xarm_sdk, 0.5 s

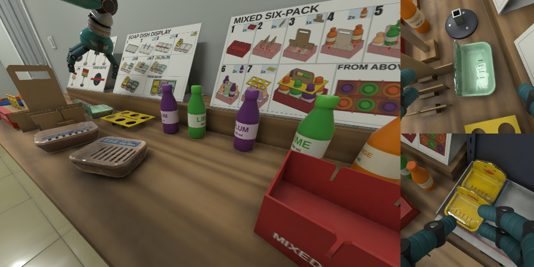R 433 -370 291, 46 32 -83, 57 -82 0, 23, tips 0 -20 145, 12 19 146, -12 20 146. L 471 679 163, -6 60 -80, 94 -24 -26, 112, tips 0 65 145, 12 -64 147, -12 -63 147. Base. Head 30 26. Camera 182 46 174, 78 45 -44, 50 -87 0
right.set_servo_cartesian([433.4, -369.6, 291.3, 179.9, -34.3, 35.0])
right.set_gripper_position(154)
right.move_thumb(0.0, -20.4, 144.9)
right.move_index(11.5, 19.5, 146.4)
right.move_middle(-11.5, 19.7, 146.3)
left.set_servo_cartesian([470.6, 678.8, 163.0, -162.0, -33.1, 65.4])
left.set_gripper_position(753)
left.move_thumb(0.0, 65.2, 145.2)
left.move_index(11.5, -63.8, 146.9)
left.move_middle(-11.5, -63.3, 146.9)
base.move(0.0, 0.0, 0.0)
head.move(29.8, 26.1)

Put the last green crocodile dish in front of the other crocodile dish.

right.set_servo_cartesian([433.4, -369.7, 291.0, 179.9, -34.3, 34.9])
right.set_gripper_position(157)
right.move_thumb(0.0, -21.0, 144.8)
right.move_index(11.5, 20.0, 146.4)
right.move_middle(-11.5, 19.8, 146.3)
left.set_servo_cartesian([470.1, 685.7, 138.8, -162.0, -33.6, 68.5])
left.move_index(11.5, -64.2, 146.8)
left.move_middle(-11.5, -63.7, 146.9)
base.move(0.0, -0.2, 0.0)
